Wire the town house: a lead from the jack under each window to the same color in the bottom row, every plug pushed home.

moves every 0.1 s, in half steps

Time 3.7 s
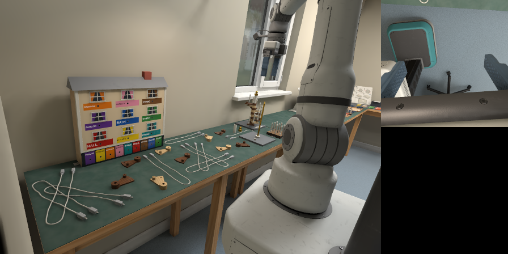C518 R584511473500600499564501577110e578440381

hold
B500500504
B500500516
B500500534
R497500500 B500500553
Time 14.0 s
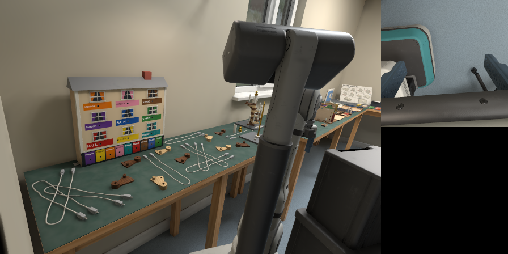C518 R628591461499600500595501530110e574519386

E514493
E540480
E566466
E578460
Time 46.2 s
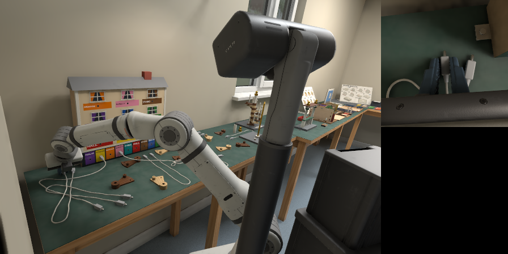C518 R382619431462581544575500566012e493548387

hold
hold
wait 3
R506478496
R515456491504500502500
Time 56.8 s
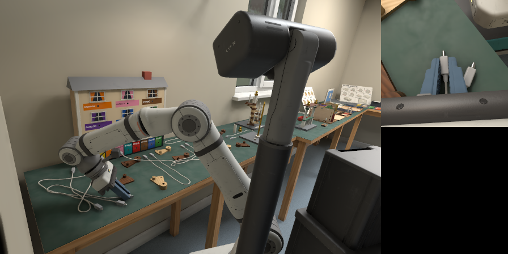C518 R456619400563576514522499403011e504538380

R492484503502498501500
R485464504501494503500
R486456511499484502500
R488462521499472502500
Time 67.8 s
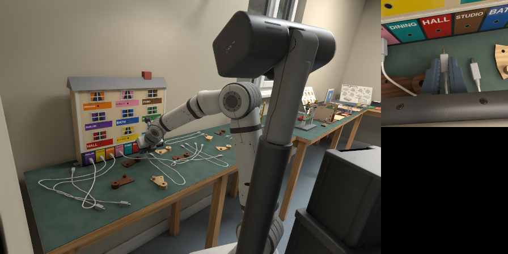C518 R451613476459576550578500563011e538524394

R492498503502488501500
hold
R500500500
hold
hold
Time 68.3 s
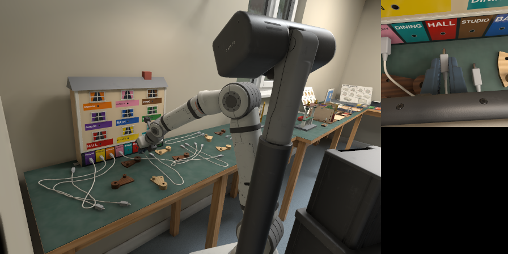C518 R450613477456575549574500567011e538524395

R491500509
R484500517
R483500519
R486500516
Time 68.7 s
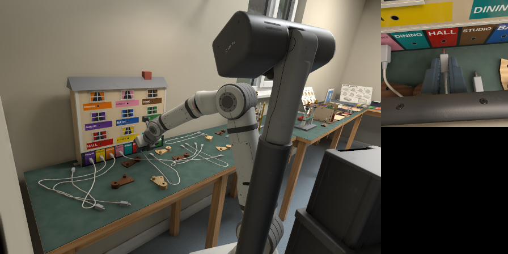C518 R447613480456575549574500567011e536525397

R487498514501500503500
R488500512
R491500511
R490500513
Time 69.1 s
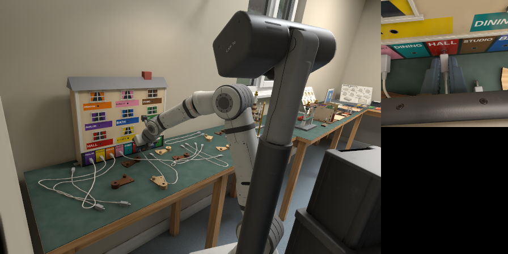C518 R445613482456575549574500567011e534526399

R484500515
R484500517
R488500512502500501500
hold
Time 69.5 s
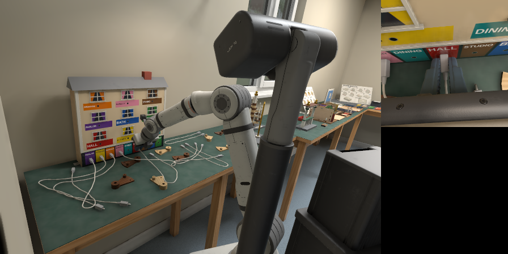C518 R444613483457576548574500567011e532527400

hold
R493500506
R498498499
hold
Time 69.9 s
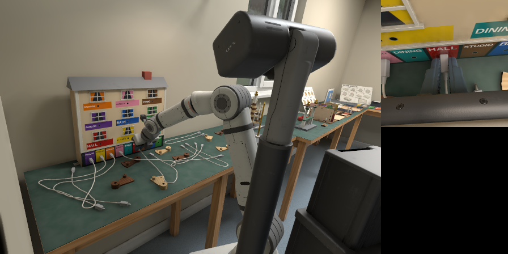C518 R444613483456576549574500567011e533527399

R498498499501500503513
hold
hold
hold
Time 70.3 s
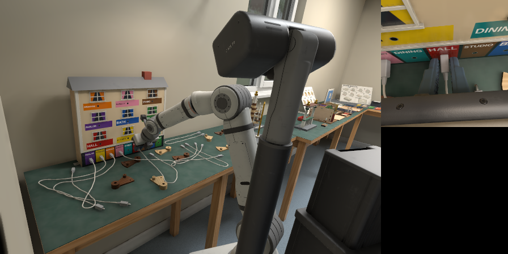C518 R444613483456575549574500567020e533527399

R501500498500500500500
hold
R501498498
R511484490
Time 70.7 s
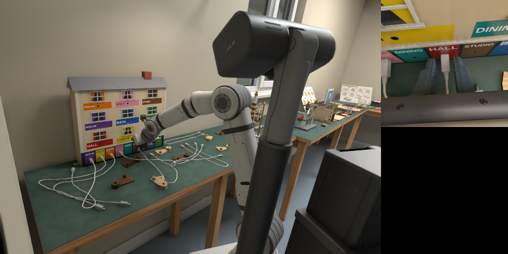C518 R444613483456575549574500567024e533527399

R524468476499504497500
R540452459494512495500
R552452453487522490500
R564456480483528488500
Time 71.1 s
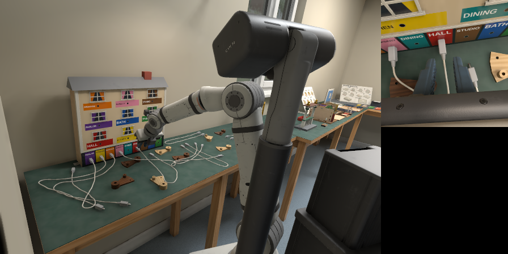C518 R452604475463579549580500560024e540523392

R565470516482530487500
R554494531481528489500
R537514525481526489500
R519530515485520493500
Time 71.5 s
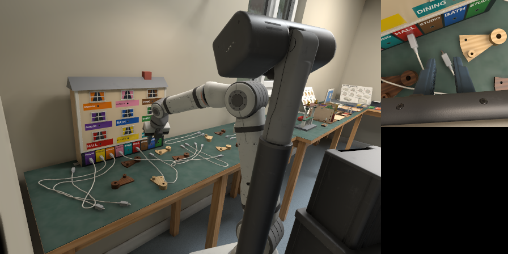C518 R463602479479588543591500543024e541523393

R508536506491514496500
R503522499
R498508499498502499500
hold
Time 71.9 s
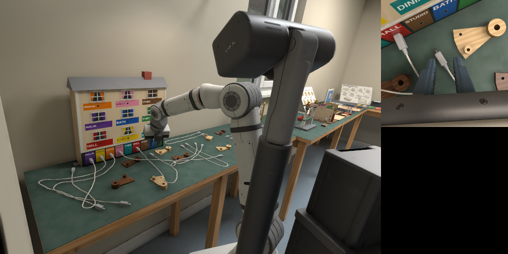C518 R464607480484590541593500537024e539524396

R500500500
hold
R504510500502494501500
R504518502504486502500
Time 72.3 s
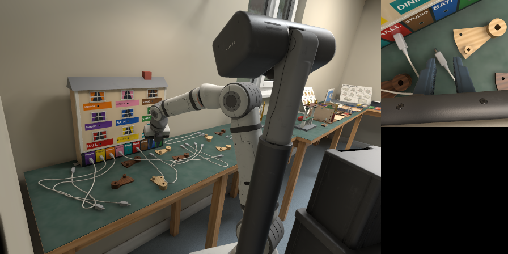C518 R465608480483590541592500538024e539524396

R501502503504476502500
R497480503501466498500
R494466504499462497500
R494468504498462499500
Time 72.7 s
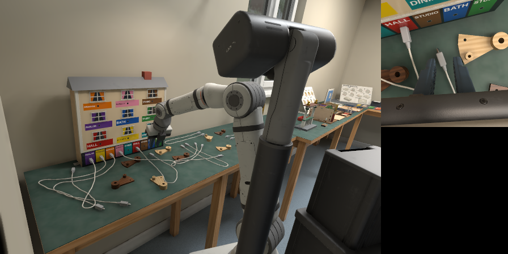C518 R464605481474589537582500558024e541523396

R495474502500462500500
R495482502500462500500
R496492500498462499500
R496504500499462497500
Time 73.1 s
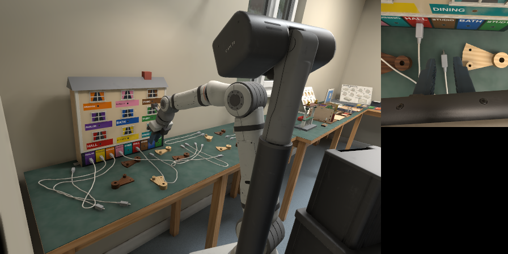C518 R463601481465590527562501578024e542523397

R496516498501462498500
R496524498500464500500
R499524497500472500500
R499520497500482500500
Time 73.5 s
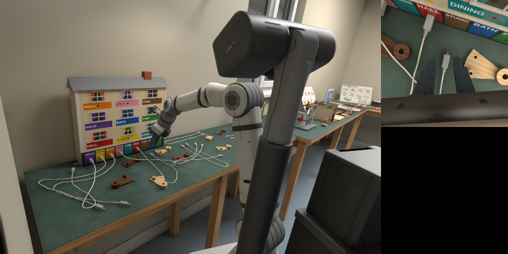C518 R462605481460590518540500591024e541525401

R500510500500492500500
hold
R500500500
hold
R500500500502500501504
